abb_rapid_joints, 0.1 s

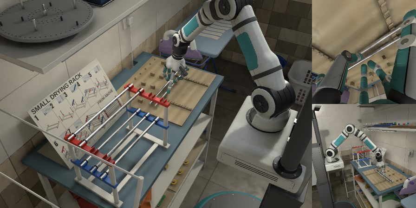R joints 27 39 101 9 32 -36, 587 -247 934, 17 1 -99, 98 2 17, 20, tips 0 -18 146, 113 -37 129, 10 15 146, -10 15 146, -113 -37 129. Torso joints 746. Base. Camera -2 918 1921, 38 -64 -67, -86 -51 0
MoveAbsJ [27.3,38.5,101.0,9.5,32.1,-36.0], vmax, fine, tool0;
g_MoveTo 19.7;
Set_thumb [0.0,-17.9,146.3];
Set_index [112.8,-36.7,129.1];
Set_middle [10.2,14.5,146.5];
Set_ring [-10.4,14.5,146.2];
Set_little [-113.1,-36.8,128.8];
Set_torso [745.7];
Set_base [0.0,0.0,0.0];

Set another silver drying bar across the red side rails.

MoveAbsJ [27.4,39.5,100.8,9.6,31.4,-36.2], vmax, fine, tool0;
g_MoveTo 19.2;
Set_thumb [0.0,-17.5,145.8];
Set_index [113.0,-36.8,128.8];
Set_middle [10.2,14.7,145.6];
Set_ring [-10.5,14.4,146.3];
Set_little [-113.0,-36.8,128.8];
Set_base [-0.2,0.2,0.0];
